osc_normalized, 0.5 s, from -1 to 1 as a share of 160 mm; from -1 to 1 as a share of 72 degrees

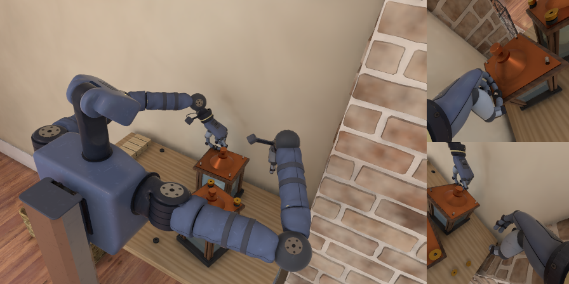R 477 -365 1204, 5 2 -100, 94 33 6, 38, tips 15 21 124, 24 73 126, 6 74 126, -10 40 66, -21 39 59. L 616 -70 1046, 2 0 -100, -5 100 0, 10, tips 18 -29 106, 18 -64 107, 6 -44 68, -9 -41 60, -21 -39 54. Base. Camera -450 -606 1994, 71 36 -61, 51 -86 7

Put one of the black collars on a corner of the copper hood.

[0.000, 0.000, 0.000, 0.000, 0.000, 0.000, 0.21, 0.000, 0.000, 0.000, 0.000, 0.000, 0.000, 0.000, 0.000, 0.000, 0.000, 0.000, 0.000, 0.000, 0.000, 0.000, 0.000, 0.000, 0.000, 0.000, 0.000, 0.000, 0.66, 0.001, 0.041, 0.014, -0.003, -0.049, 0.009, 0.000, 0.000, 0.000, 0.000, 0.000, 0.000, 0.000, 0.000, 0.000, 0.000, 0.000, 0.000]
